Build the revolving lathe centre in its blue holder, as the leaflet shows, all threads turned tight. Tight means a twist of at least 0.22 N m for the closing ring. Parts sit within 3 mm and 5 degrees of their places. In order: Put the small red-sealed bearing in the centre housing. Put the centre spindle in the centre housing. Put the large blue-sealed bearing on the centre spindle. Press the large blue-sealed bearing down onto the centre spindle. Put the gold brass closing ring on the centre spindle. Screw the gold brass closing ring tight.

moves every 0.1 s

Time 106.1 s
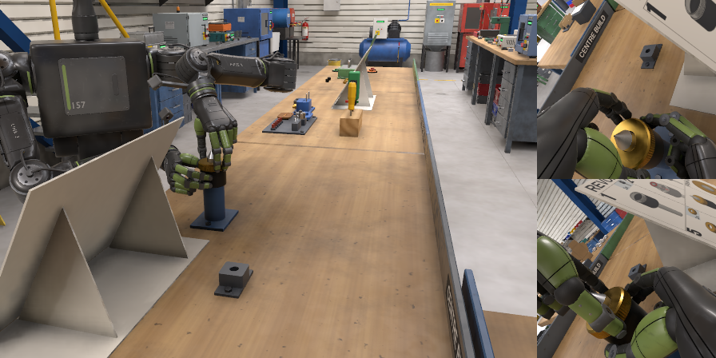C520 R467591508594518471470500405053t515511625i524580626m506580626r490540566l479539559e363597516 L467582509499600500437500578062t515492625i523415625m506415626r490460566l479461559e506545586

Rt501517498i499493499m500492498r500501498l500500499 L499498500500460500500t499500500i500501500m500501500e486495462
Rt502533493i498486498m500486496r500500497l501500497 L499499501500481499500t500498500i500502500m500503500e493489482
R499499501t503541489i498482497m500481494 L500499502500508499500t501481498i500511500m500511499r500500498l500500499
Rt503539489i498482496r500500497l501501497 L499499502501534500500t502465493i499518498m500518496r500500497l500500497
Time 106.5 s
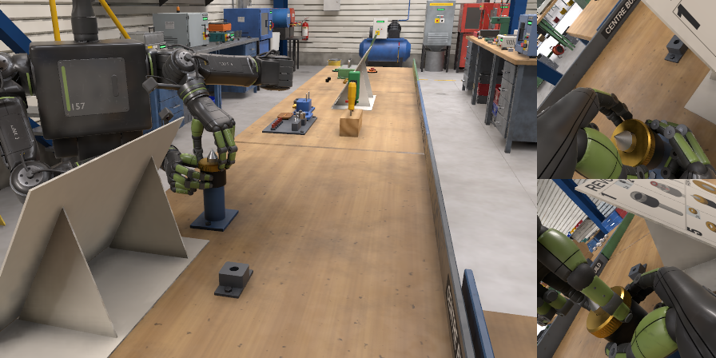C520 R467591509594518471470500404051t516513624i523579626m506580625r490540563l479539557e363597516 L467582509500600499424501564059t516490625i524417626m506416625r490460565l479461559e503542578

Rt503541488i498478496m499478494r500500497l501500497 L499499502501548500500t502460490i498520497m500520495
Rm499478493 L499499501500552499500i498520497r500500497
Rr500500497l500500498 L499499501500551499500t501460489i498522496m500521494r500500497l501499498
L499499500500549500500t501462490i499521497m500520495l501499498
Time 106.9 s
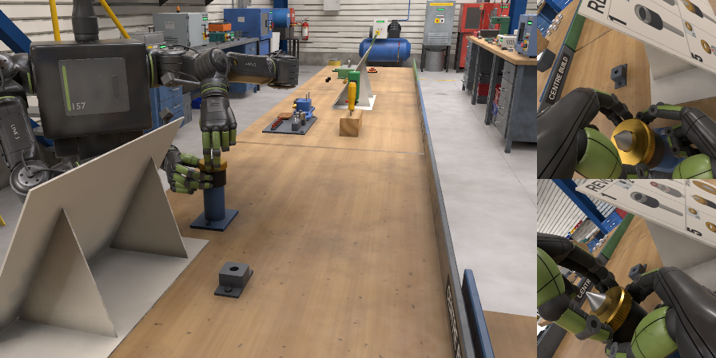C520 R467591509594518471470500405050t515513625i523579626m506579625r490540560l479539554e363597516 L467582510500600500495500600056t516488625i524417625m506417625r491460561l479460555e508544595

Rt503540489i499479496m500479494r500501497l500501498 L499499500500547500500t500468492i499518497m500518496r500500497l500499498
Rt503538489i499480496m500480494 L499499500500545500500t500473494i499515498m500515497l500500498
Rt502537489i499481496 L499499500500545500500t500479497i498512499m500512498r500499497l500500498
Rt502536491i498482497m499481495r500501499l500501499 L499499500500547500500t500483498i498509499m500509499l500499498
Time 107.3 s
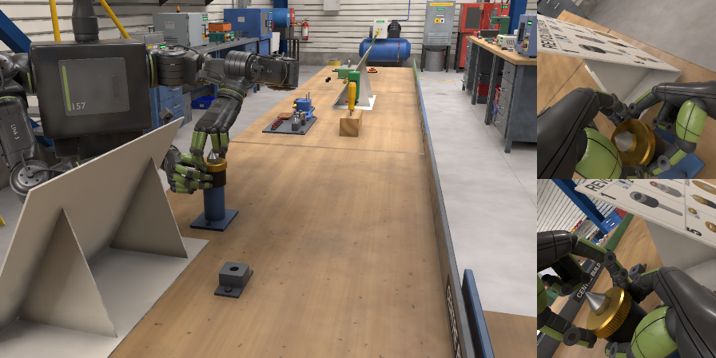C520 R467591508594518471470500405050t516513625i524579625m507579625r490541558l479540552e363597516 L467582509500600500559500581057t516489624i524418625m506417625r491460558l479460553e508546598

Rt502535491m499482495 L499499500500548500500t499486499i499507500m500508499l500499498
L499499500500550500500t499486499m500507499r499499499
Rt502534491i499483497r499501499l500501499 L499499500500549500500t499480497i499510499m500510498e490502463
L498499500501541500500t499470494i499515498m500514497r499499499
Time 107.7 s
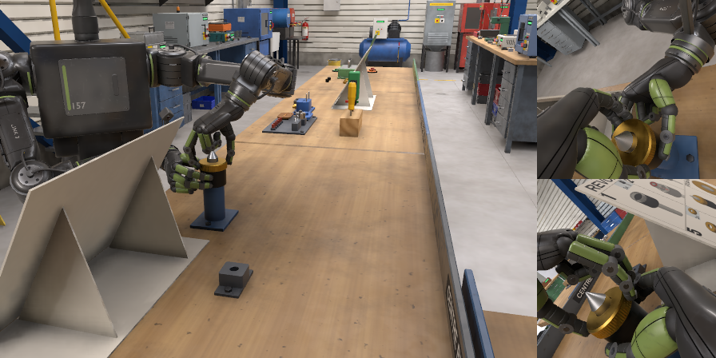C520 R467591508594518470470500405051t516513625i524579625m506579625r490542557l478541551e363597516 L467582509499600499597501523057t519490624i524418625m506418625r490459557l479459551e505548585

L498499501501532499500t498462491i499519497m500518496r500498499
L498498501500528499500t497461491i499520497e491495477
L498498501500527500500t495463491i499519497
L498498501500528500500t494466492i499517497m501516496
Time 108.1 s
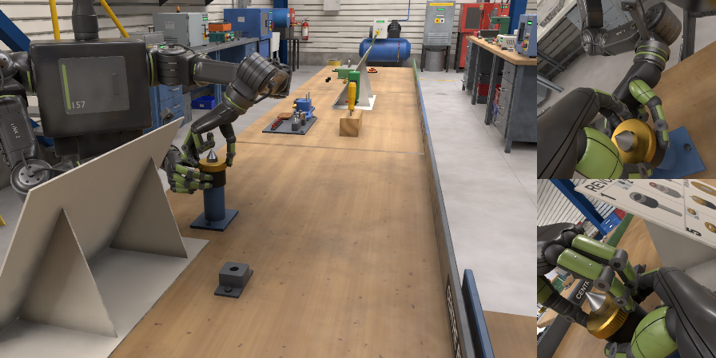C520 R467591508594518469469500405050t516513625i524578625m506578625r490542556l478542551e363597516 L467582509499600499598501482055t522488625i524418625m505418625r490457556l478459551e501546574

L498498501500526499500t494477496i499512499m501511498
L498498502500517499500t497494500i500504500m501503500
Rt500534492i498485498m500484497r500501499 Lt498502500i500499500m501499500
Rt500533492i498486498m500485497 L498499501500491500500t497504500i500497500m501497500
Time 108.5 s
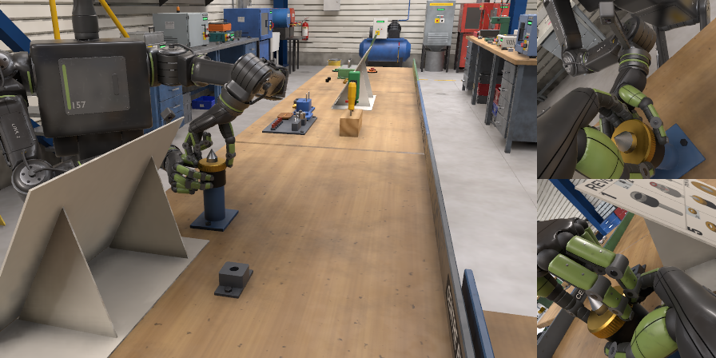C520 R467591508593518469469500405050t517513625i524578625m506578625r490542556l478542551e364596517 L467582510499600499593500463057t523490625i524417625m505417626r490457556l478459551e499546569

L498499500500478500500t497506500i500495500m501495500
Rt500531493i499485497 L499499500500473500500t495509500i500490500m501490500r500500503l501502503e511498522
L499499501500475500500t495506500i500494500m501494500r500502506l500502505
L498498501500484500500t496503500i500498500r500501504
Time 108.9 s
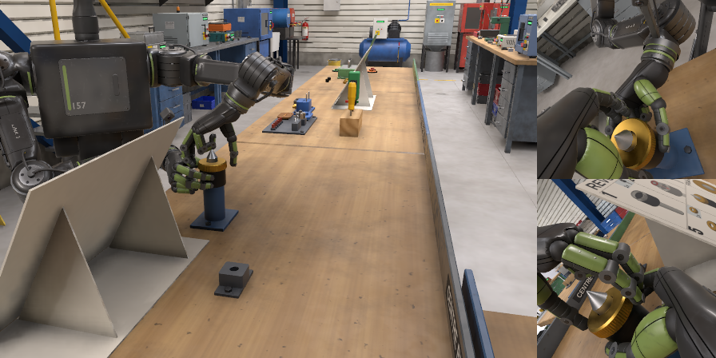C520 R467591508594518470470500405050t516514624i524578626m506579625r490543556l478542551e363597516 L467582509500600500600500501075t517498625i524408625m506408626r490458560l479461555e503546577

Lt498499500i500501500m500501500r500502505
Rt500532493i498484497m499483496 Lt499499500r500501504l500500502
Lt499494500i500507500m500507500r500501505l501500504
Rt500533492 Lt499489500i500512500m500512500
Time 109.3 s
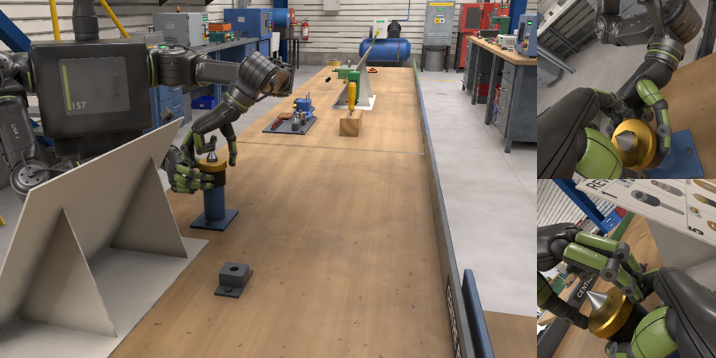C520 R467591508594518471470500405049t516514625i524578626m506579625r490543556l478542551e363597516 L467582509500600500600500503071t516497625i524410625m506410626r490459565l478461558e503546578

Lt499489500
Lt500495500i500502500m500502499r500500499
Rt501534491i499483496m500482495 Lt501483498i499507499m500507498r500500497l500500498
Lt502468494i499514498m500514496
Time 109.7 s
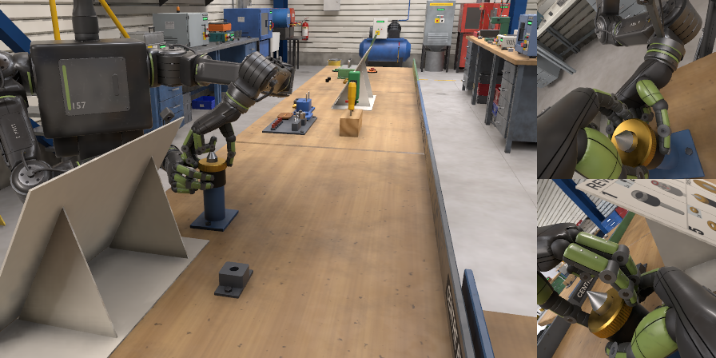C520 R467591508594518471470500405049t516514625i524578626m506579625r490543556l478542551e363597516 L467582509500600500600500503058t515489625i524417625m506417625r490460565l479461559e503546578

Lt503462491i498519498m500518496r500500497l501500497
Lr500500497l501500497
Lt503460489i498523496m500522494
Lt503462490m500522495r500500497l500500498
Lt503465492i498520497m500520496r500500497l500500498
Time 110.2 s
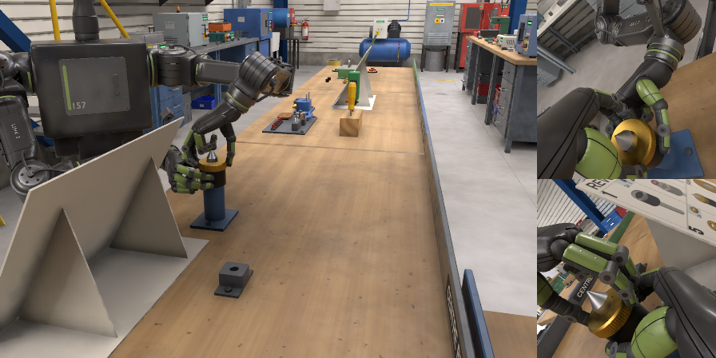C520 R467591508594518471470500405049t516514624i524578625m506579625r490543556l478542551e363597516 L467582509500600500600500503056t515488625i524417625m506417625r490460561l479461555e503546578

L498498501500502500500t502472495i499515498m500515497l500500498
L499498501500509500500t501477497i499512499m500512498r500499497l500499498
L498498501500517500500t501483498i499510500m500509499l500499498
L498498502500520499500t499486499i499508500m500508499
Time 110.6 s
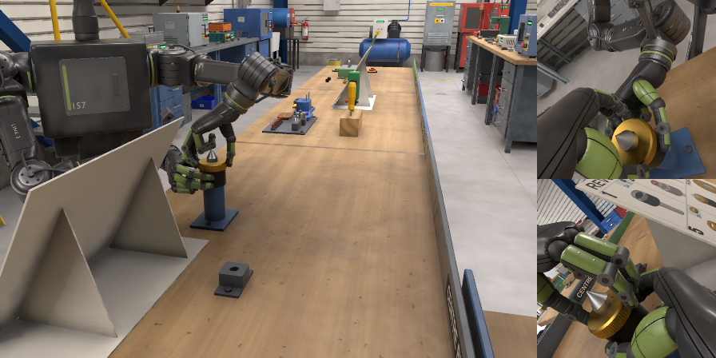C520 R467591508594518470470500405049t516514625i524578625m506579625r490543556l478542551e363597516 L467582509499600500600501490057t518489625i523417625m506418625r491459558l479460553e502546575

L498499502500519499500t496485498i500509499r499499499l500499499
L499498501500517500500t494477497i500513499m501511498
L499498500500515500500t494467493i499517498m501517496r499498499
Lt493465492i499518497m501518495l500499499
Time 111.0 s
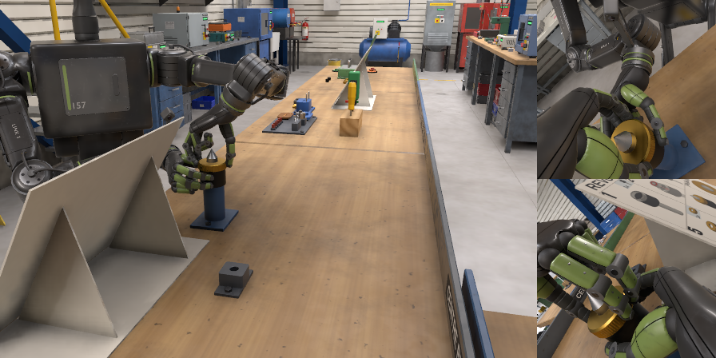C520 R467591508594518470469500405049t516514625i524578625m506579625r490543556l478542551e363597516 L467582509499600500594501466055t522488625i524418626m505418626r490458557l478459552e499546569

Lt491467492
Lt490469493m501517496
Rt499533491i498485497m500484496 L498498500t489471494i499515498m501516496
Rt499524496i499489499m500489498 L498498500500502500500t494481497i499510499m501510498
Rt500507500i500497500m500496500 Lt497494500i500503500m500503500
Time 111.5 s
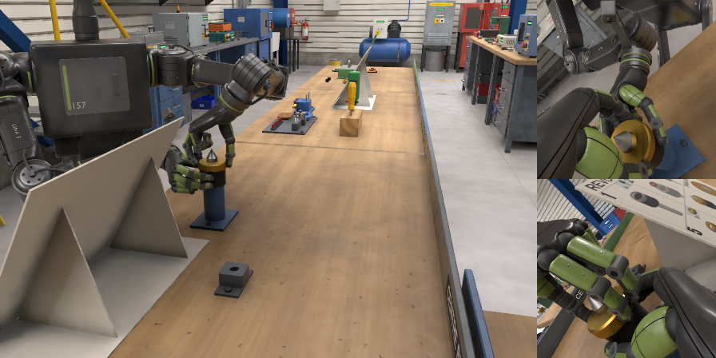C520 R467591508593518469469500405050t516513625i524578625m506578625r490543556l478542551e364597517 L467582510500600500594500465055t522488625i524418625m505418626r490457556l478458551e499546569

R496498502501498499500t500499500i500501500m500501500 L498498500500502500500t500501500i500499500m500499500
Rt500497500i500503500m500503500 Lt500503500i500497500m500497500
R497498502500499500500t500495499i500505500m500505500r500500501 Lt499506500i500495500m500495500l500500501
Rt500485499i500516500m500516500r500499502l500499501 L498493501t495515499i500485499m501485499r500500503l500501501
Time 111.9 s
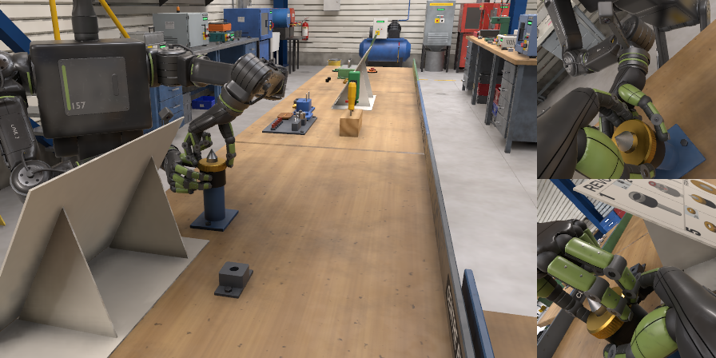C520 R467591508594518470469501405057t516509625i524582625m506582625r490543556l478542551e363597516 L467582509499600500593501463062t523492625i524415625m505415626r490457556l478458551e498546568

R499499501t499488499m500514500r500498506l501498505 L499487501t493513499i500488500m501489500r500500504l501502505
Rt499494500i499508500m500507500r500499504l500498504 L499481500t494507500i499493500r501504505l501501503
R498499501499499500500i499500500r500499506l501499506 L498476500r500502506l501502505
R493498502t500502500r500499505 L498472501r500500503l500501504e500485497
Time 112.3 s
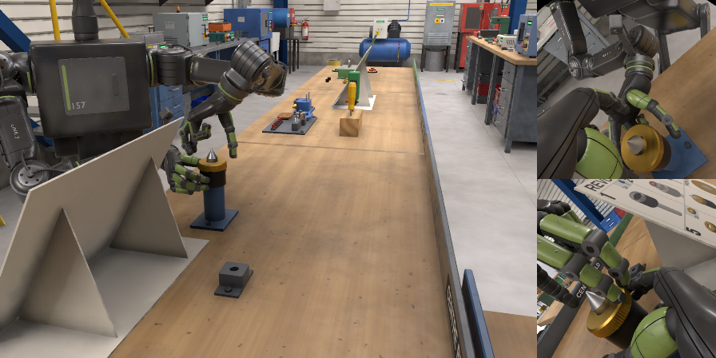C520 R467591509594518471470500405080t515499624i524594626m506594625r490541561l478540555e363597516 L467574509499600500593501463085t516504624i524404625m506404626r490460562l478460555e498543567

R486496504l501500504e496500499 L499472501t499499500r500499503l500501504e499479499
R479495506t500501500r500500502l500500502e488505498 L499474501r500500502e499479500
R475495508r500500501e483512503 L498477501
R472494509e480514507 L498482501500499500500
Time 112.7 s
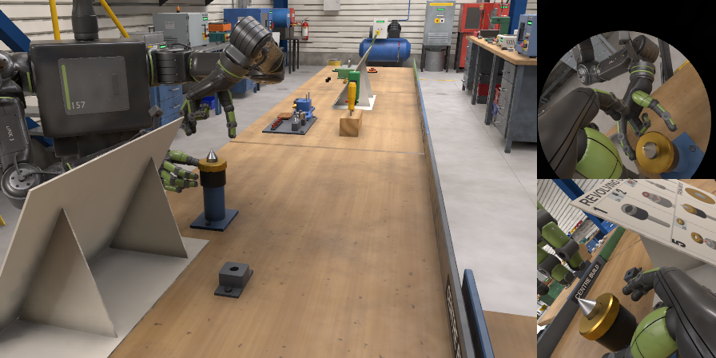C520 R459590511594518471471500404078t515500624i523593626m506593625r490540565l479539559e357599516 L467563509499600500593500463084t515503625i523404625m506404626r490459565l478461559e497535567

R471493509 L499488501r500501501
R473494509 L499494501
R476495508 Lr500500501
R482496506
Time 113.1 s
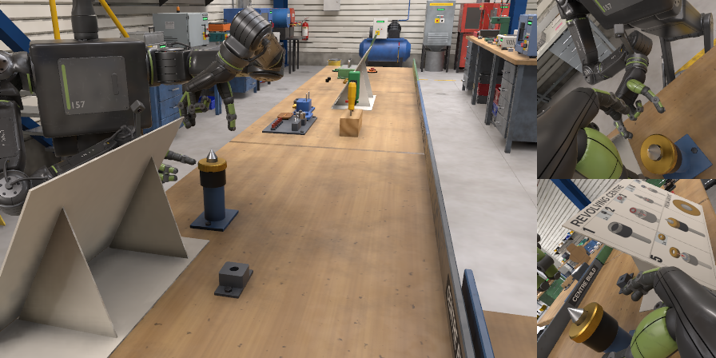C520 R447587515594518471471500404077t515501624i523593626m506593625r490540566l478539559e349603517 L467560510499600500593501464084t515503625i523404625m506404626r490460566l478461559e497534567

R487497504e492506504
R493498502
hold
hold
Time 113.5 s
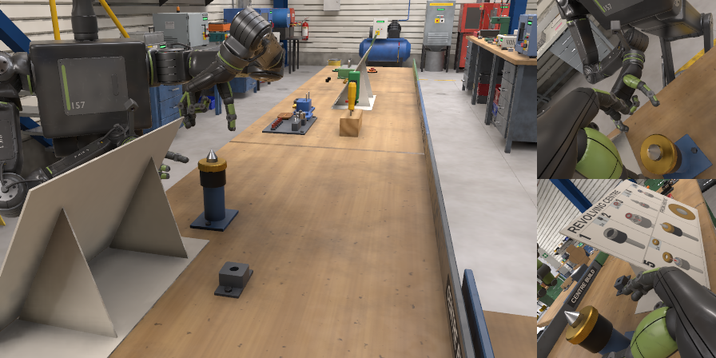C520 R444587515594518471471500404077t515501624i523593626m506593625r490540566l478539559e347605518 L467561510499600500593501464084t515503625i523404625m506404626r490460566l478461559e497534567

hold
hold
hold
L499499500
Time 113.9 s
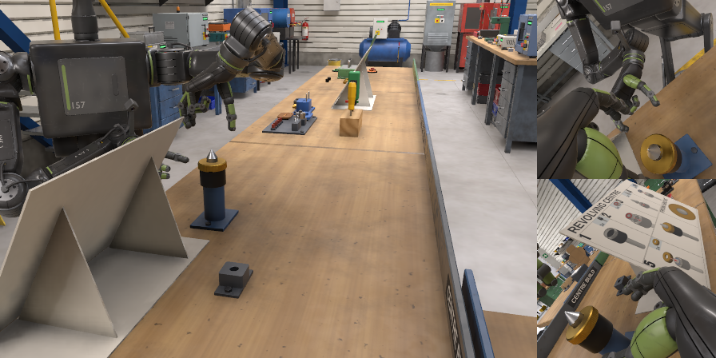C520 R444587515594518471471500404077t515501624i523593626m506593625r490540566l478539559e347605518 L467560509499600500593501464084t515503625i523404625m506404626r490460566l478461559e497534567

hold
hold
